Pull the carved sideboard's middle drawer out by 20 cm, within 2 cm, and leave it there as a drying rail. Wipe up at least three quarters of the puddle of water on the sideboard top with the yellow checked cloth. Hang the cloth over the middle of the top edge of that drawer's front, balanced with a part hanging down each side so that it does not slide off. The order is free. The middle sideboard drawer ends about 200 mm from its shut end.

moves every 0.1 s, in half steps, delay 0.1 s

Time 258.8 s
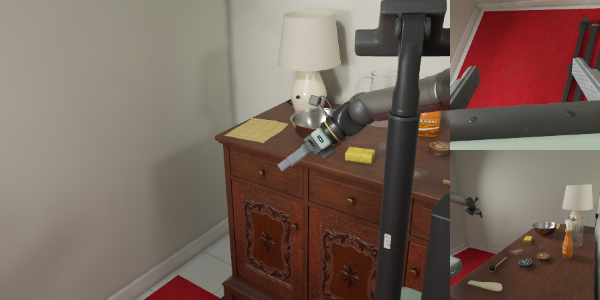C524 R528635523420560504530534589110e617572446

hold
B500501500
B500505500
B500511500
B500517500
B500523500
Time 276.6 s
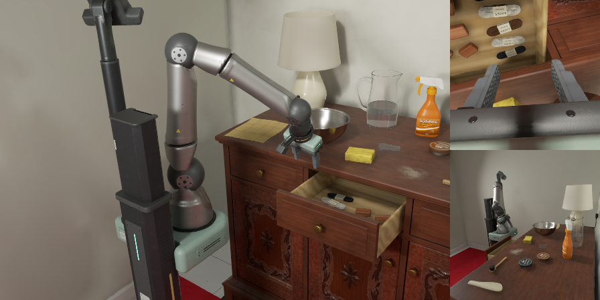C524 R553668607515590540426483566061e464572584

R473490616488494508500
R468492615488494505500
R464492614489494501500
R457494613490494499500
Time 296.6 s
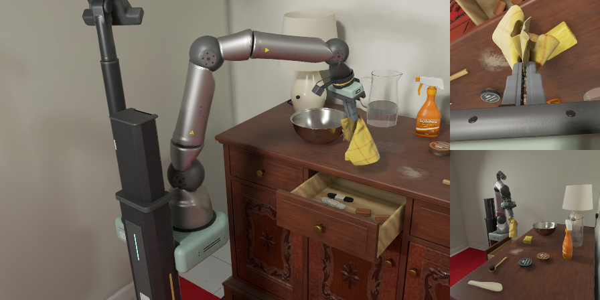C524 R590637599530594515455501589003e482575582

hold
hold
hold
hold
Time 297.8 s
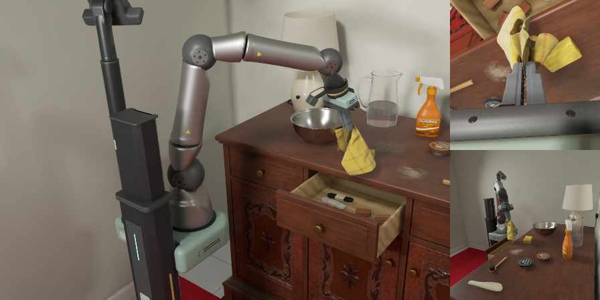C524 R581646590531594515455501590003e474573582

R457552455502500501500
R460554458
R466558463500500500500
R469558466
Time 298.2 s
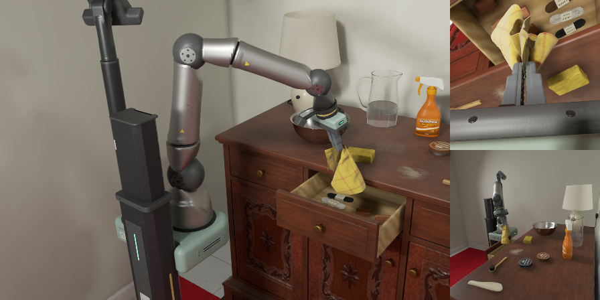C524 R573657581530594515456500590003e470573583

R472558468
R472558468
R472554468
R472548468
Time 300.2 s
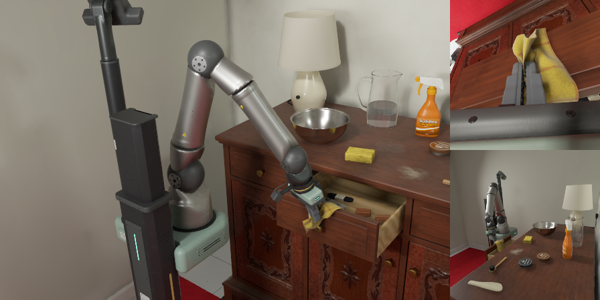C524 R555700561531594515455500590003e482576571

hold
hold
hold
hold
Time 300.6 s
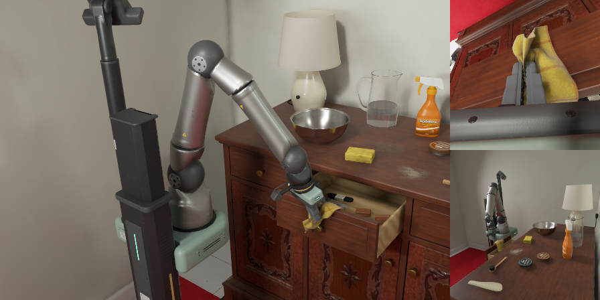C524 R555700561531594515455500590003e482576571

hold
hold
hold
hold
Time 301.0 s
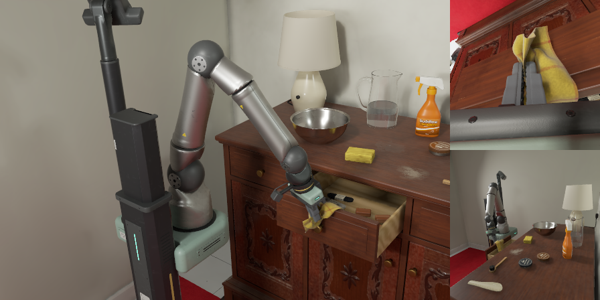C524 R555700561531594515455500590003e482576571

R500500500500500500535
hold
hold
hold
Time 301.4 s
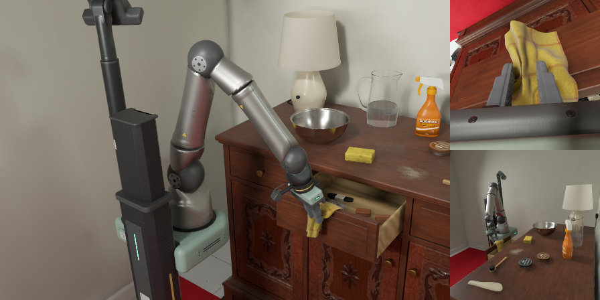C524 R555700561531594515455500590038e482576571

R497496497500500500506
R494484492
R489470485500500500512
R483454480
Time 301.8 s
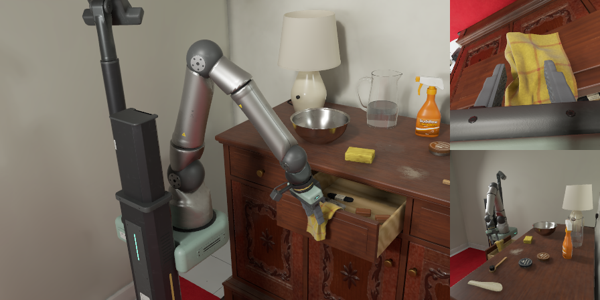C524 R554697559531594515455500590056e479575572

R481438479500500500521
R485420484
R491410489500500500521
R494406492
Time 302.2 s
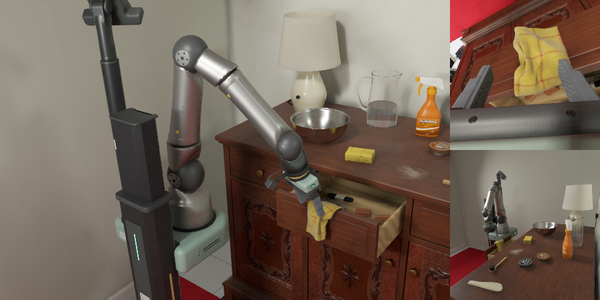C524 R551683556531594515456500590091e467572581

R494410492500500500511
R495426493
R497448497
R500476500
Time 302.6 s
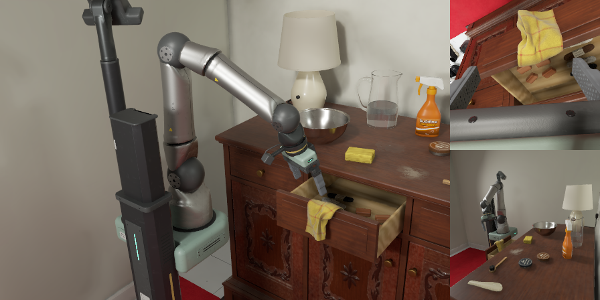C524 R549665554531594515456501590110e459572586

R500494500
hold
hold
hold
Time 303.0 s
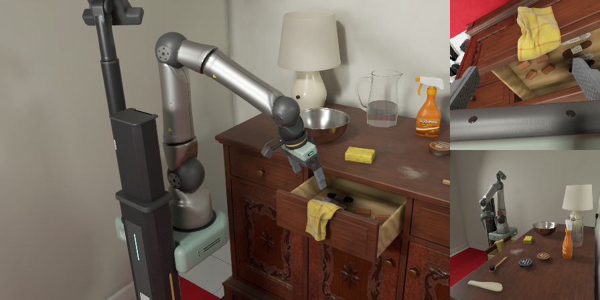C524 R549663554531594515455500590110e458572586

hold
hold
hold
hold
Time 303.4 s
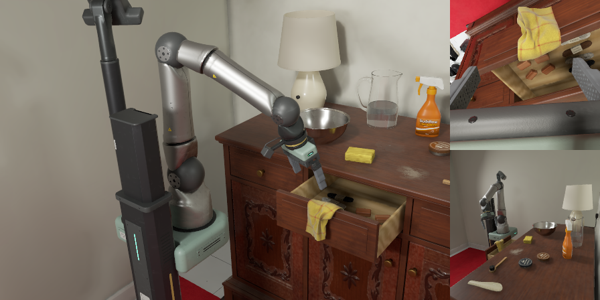C524 R549663554531594515455500590110e459572586

hold
hold
hold
hold
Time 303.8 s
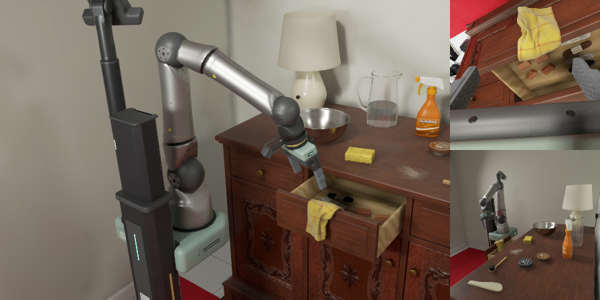C524 R549663554531594515455500590110e459572586

hold
hold
hold
hold
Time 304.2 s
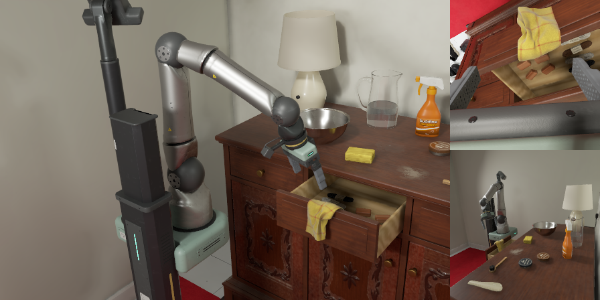C524 R549663554531594515455500590110e459572586

done
